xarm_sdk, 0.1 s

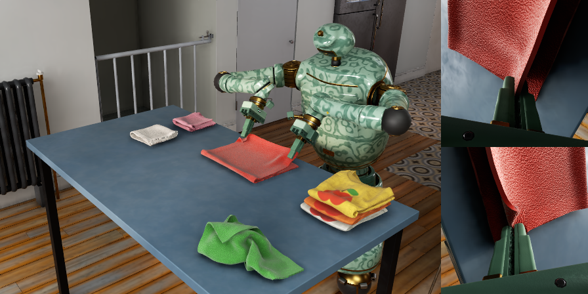R 539 -133 838, 61 16 -78, 79 0 61, 3. L 552 127 841, 63 -1 -78, -78 0 -63, 3. Base. Camera 1760 1159 1553, -59 -70 -40, -76 64 0
right.set_servo_cartesian([538.8, -133.3, 838.2, 141.7, -7.3, 95.7])
right.set_gripper_position(21)
left.set_servo_cartesian([552.2, 127.3, 841.2, -141.2, -0.5, -90.4])
left.set_gripper_position(24)
base.move(0.0, 0.0, 0.0)

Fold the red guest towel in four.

right.set_servo_cartesian([534.2, -134.3, 832.6, 140.5, -5.9, 95.1])
right.set_gripper_position(22)
left.set_servo_cartesian([548.2, 126.9, 835.5, -140.1, -0.5, -90.4])
left.set_gripper_position(1)
base.move(0.2, 0.0, 0.0)
